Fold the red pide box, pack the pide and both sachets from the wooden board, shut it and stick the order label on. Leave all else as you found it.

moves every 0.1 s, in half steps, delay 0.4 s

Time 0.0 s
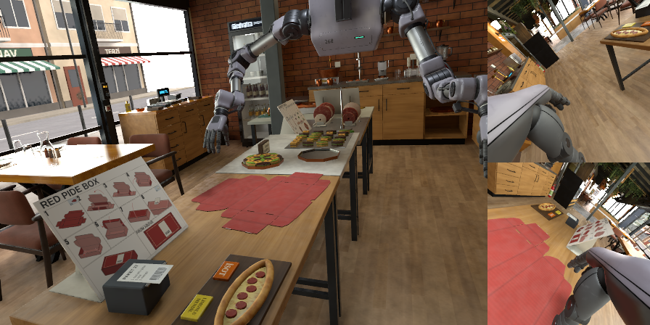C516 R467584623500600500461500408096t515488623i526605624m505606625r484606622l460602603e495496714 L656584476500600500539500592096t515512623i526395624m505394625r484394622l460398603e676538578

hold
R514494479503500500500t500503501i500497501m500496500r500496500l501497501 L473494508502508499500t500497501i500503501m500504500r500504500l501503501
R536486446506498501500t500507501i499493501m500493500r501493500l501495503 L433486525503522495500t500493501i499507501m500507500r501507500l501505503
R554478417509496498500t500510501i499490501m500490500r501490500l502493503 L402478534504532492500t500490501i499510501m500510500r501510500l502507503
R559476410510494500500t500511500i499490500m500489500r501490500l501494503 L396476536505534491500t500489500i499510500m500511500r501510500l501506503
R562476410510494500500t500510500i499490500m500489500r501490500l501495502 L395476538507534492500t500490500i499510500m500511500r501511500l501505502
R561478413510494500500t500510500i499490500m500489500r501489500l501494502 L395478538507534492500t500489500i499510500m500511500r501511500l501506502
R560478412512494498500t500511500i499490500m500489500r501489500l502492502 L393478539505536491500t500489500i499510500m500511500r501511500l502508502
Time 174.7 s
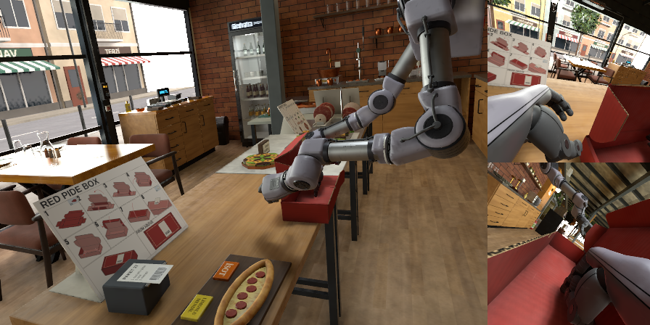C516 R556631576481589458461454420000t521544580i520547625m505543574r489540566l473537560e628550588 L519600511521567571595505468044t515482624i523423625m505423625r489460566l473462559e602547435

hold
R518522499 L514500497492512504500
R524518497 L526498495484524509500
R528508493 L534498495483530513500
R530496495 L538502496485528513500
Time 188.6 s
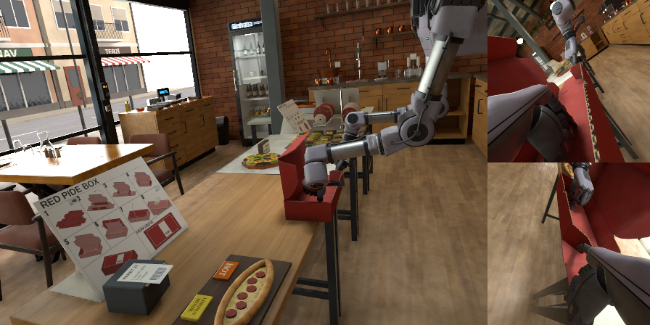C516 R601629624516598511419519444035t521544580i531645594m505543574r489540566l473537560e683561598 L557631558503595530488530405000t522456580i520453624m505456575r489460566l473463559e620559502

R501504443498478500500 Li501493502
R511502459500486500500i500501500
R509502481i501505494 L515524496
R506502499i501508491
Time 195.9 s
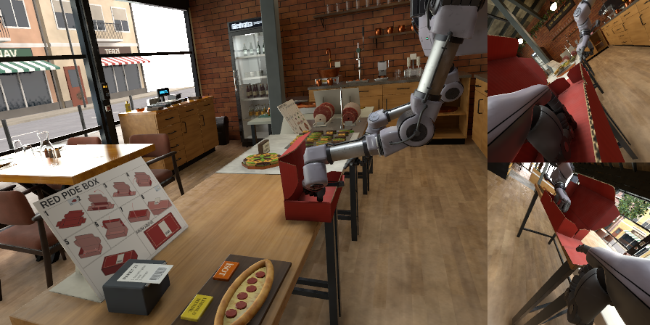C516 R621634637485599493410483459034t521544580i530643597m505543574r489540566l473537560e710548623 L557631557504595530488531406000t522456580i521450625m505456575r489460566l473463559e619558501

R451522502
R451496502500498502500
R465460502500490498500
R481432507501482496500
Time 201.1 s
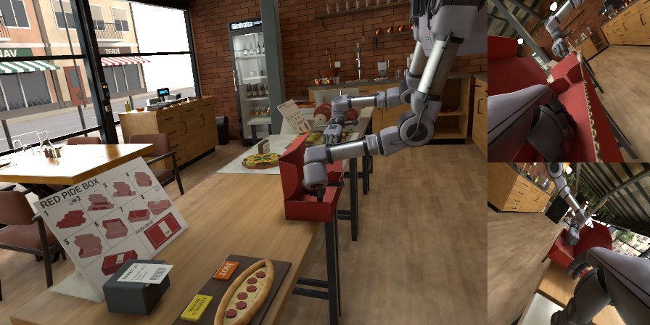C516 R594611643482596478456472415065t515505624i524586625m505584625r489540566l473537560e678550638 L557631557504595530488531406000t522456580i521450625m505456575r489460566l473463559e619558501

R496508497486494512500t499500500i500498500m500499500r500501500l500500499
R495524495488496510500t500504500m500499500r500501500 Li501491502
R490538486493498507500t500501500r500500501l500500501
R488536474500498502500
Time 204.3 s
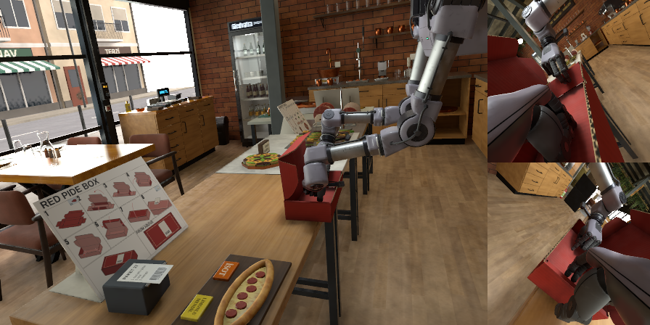C516 R573622601486599503464498407048t515517625i524580626m505579626r489540567l473537560e657560590 L557631557503595531488531406000t522456580i521449626m505456575r489460566l473463559e619558501

R505508507501500496500t500505500i500501500m500499500
R505514507499500492500
R503516507500500490500t500505500
R503516505500500490500t500505500 Li501493502
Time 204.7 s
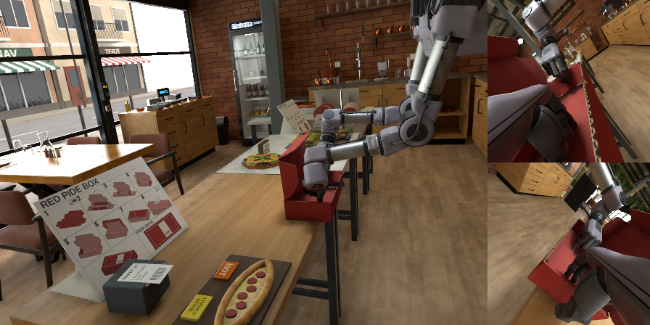C516 R573622601486599503464498407047t515517625i523579625m505578626r489540567l473537560e657560590 L557631557503595531488531406000t522456580i521449626m505456575r489460566l473463559e619558501

hold
R506508503t500504500m500499500
Rt500504500 Li501494501
Rt500504500 Li500495501
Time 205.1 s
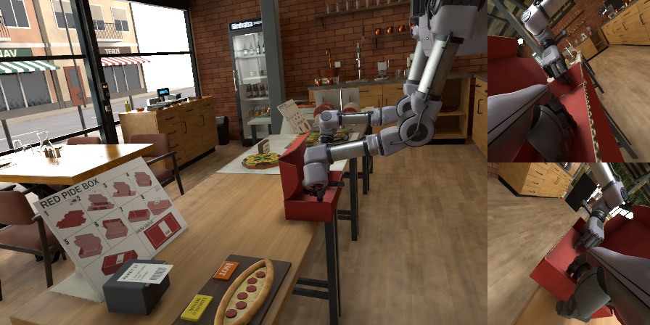C516 R573624602491600503464499407042t515522625i523580625m505578625r489540567l473537560e655559591 L557631557503595531488531406000t522456580i521450625m505456575r489460566l473463559e619558501

Rt500504500
R508504503498500498500t500504500 Li500496501
Rt500504500m500499500
Rt500504500
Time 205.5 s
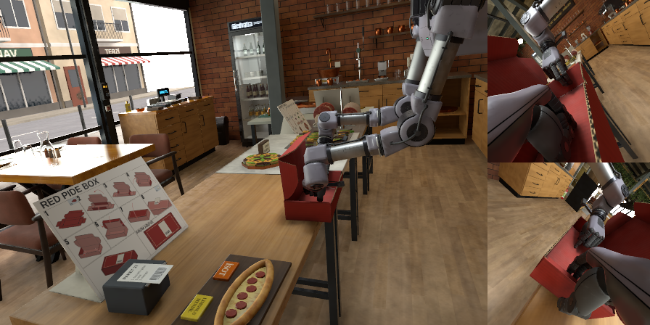C516 R573625602493600503464500407037t515527625i523580625m505578625r489540566l473537560e653559592 L557631557503595531488531406000t522456580i521449626m505456575r489460566l473463559e620558501

Rt500504500m500499500 Li501494501
Rt500504500
Rt500504500
Rt500504500
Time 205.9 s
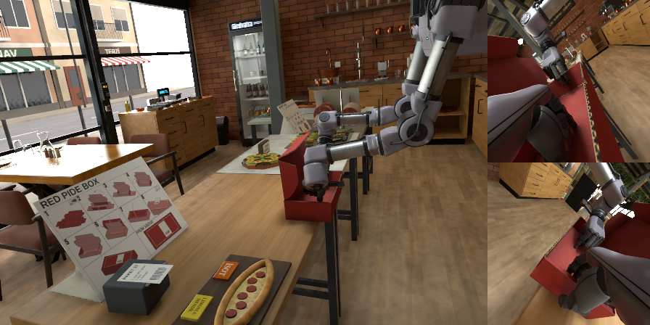C516 R573624602493600502464499407033t515532625i523580625m505579625r489540566l473537560e653559592 L557631558504595531488531406000t522456580i521451625m505456575r489460566l473463559e620558501

Rt500504500 Li501493501
hold
Rt500507497i500496500m500496499r500500499l500500499
R506506503498500500500r500500498l500500498
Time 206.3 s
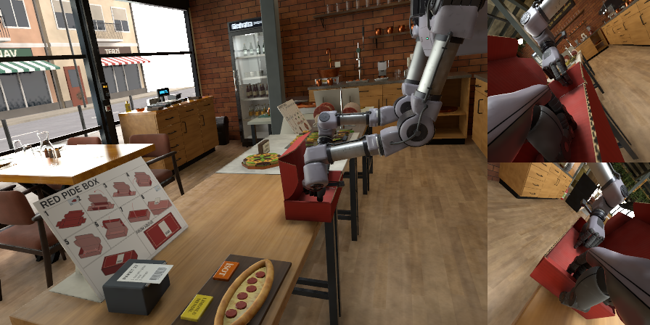C516 R573624602493600502464499407028t515536625i524580625m505579625r489540566l473537560e653559592 L557631558504595531488531406000t522456580i521451625m505456575r489460566l473463559e620558501

Rt501509497i499494500m500493499r500500497
Rt501509497l500501498 Li501493502
Rt501510497i500495499m500494499r500500498 Li501492502
Rt501511496i500495499l500501498
Rt501512496m500494499
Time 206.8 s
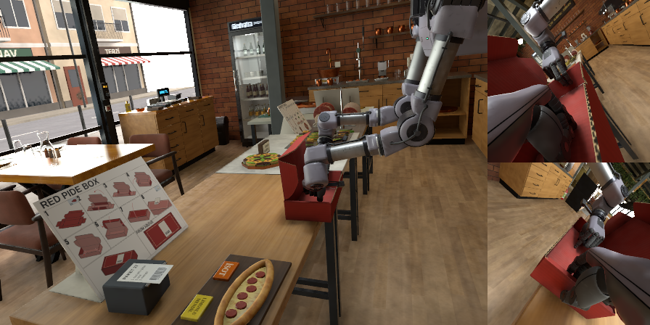C516 R573625602493600502464499407025t515538624i523579625m505578625r489541565l473537559e653559592 L557631558504595531488531406000t522456580i521451625m505456575r489460566l473463559e620558501

Rt502513496r500500499
Rt502513495i500496499
Rt502514494i500495499m500494498r500500499l500500499
R506502499496502501500t502515494i500494500m500493498r500500499 Li501492502
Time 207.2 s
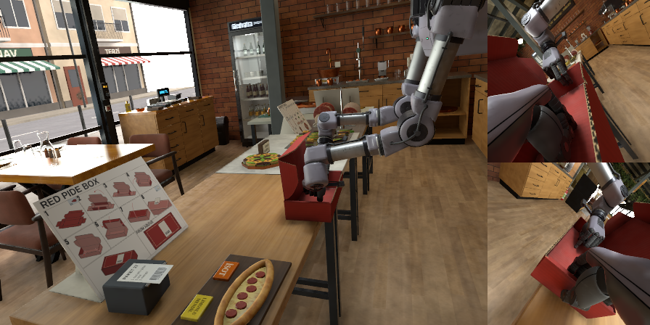C516 R573625602493600502464499407020t515540624i523576625m505575625r489541562l473538556e653559592 L557631557503595531488531406000t522456580i521451625m505456575r489460566l473463559e620558501

R506502501493502503500t502516494m500492498
R506500501487500504500t502517493i500493499r500500499
R506498503481500507500t503518493m500491498r500500499 Li501491502
R505496505478500509500t503520492i500492498m500491497r500500499l500500499 Li501491502
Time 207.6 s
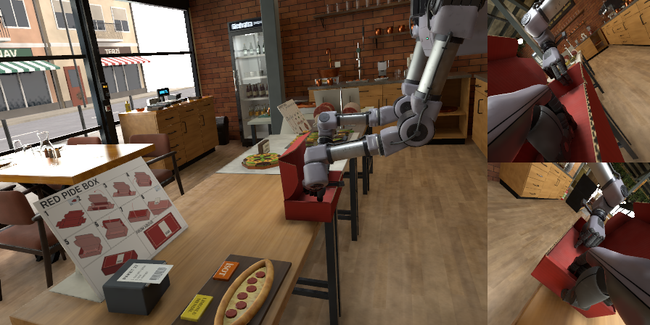C516 R573625602493600502464499407018t515541624i523575625m505574625r488541561l473539555e653559592 L557631557503595531488531406000t522456580i521451625m505456575r489460566l473463559e619558501

R505496505478500509500t503521491m500490497r500500499 Li501491502
R506494503478500509500t504522491i499491499r500500499 Li501491502
R505494505476500508500t504523490m500489497r500500499 Li501491502
R505494505478500509500t504525489i499491498m500489496l500501499 Li501491502
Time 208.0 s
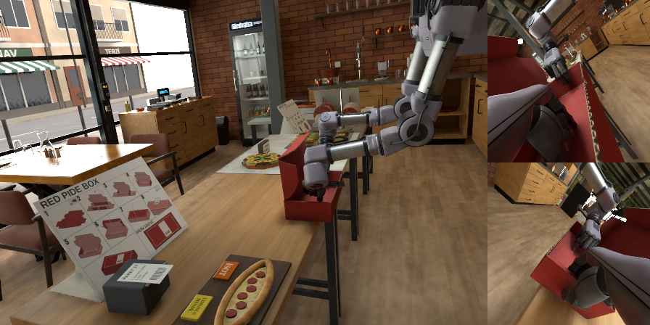C516 R574625602489599492464488407017t515542624i523574625m505573625r488542560l473539555e654559596 L557631557503595531488531406000t522456580i521451625m505456575r489460566l473463559e620559501

R505492505478500509500t505528487i499490497m500488496r500500499
R506494503481500507500t505529486i499489497m500487495
R504494503483500505500t506531486r500501499 Li501491502
R504494503485500506500t506532485i499489498
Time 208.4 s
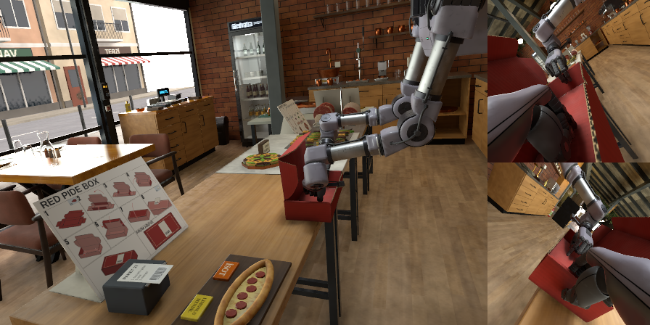C516 R574624603484596477465473410015t514542624i523572625m505572625r488541559l473539554e656559604 L557631557503595531488531406000t522456580i521450625m505456575r489460566l473463559e620559501

R504494503485500508500t506533483m500487495l500500499
R504494501483500507500t507534482i499488497m500486495r500500499
R504494501485500506500
Rt507536480i499487496m500485494
